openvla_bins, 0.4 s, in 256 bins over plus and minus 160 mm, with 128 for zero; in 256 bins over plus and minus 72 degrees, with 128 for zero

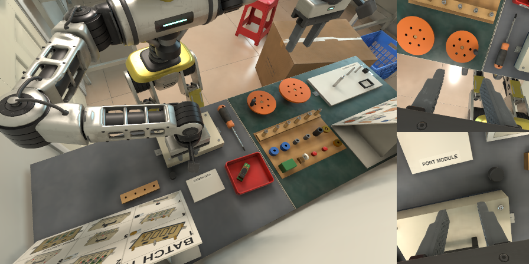R -33 68 606, -5 46 89, -91 34 -23, 40. L 274 -239 529, -5 47 88, -91 33 -23, 50. Base. Camera 1451, 5 -48 -88

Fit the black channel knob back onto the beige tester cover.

91 154 115 128 129 128 93 128 128 128 128 128 128 115 128 128 128
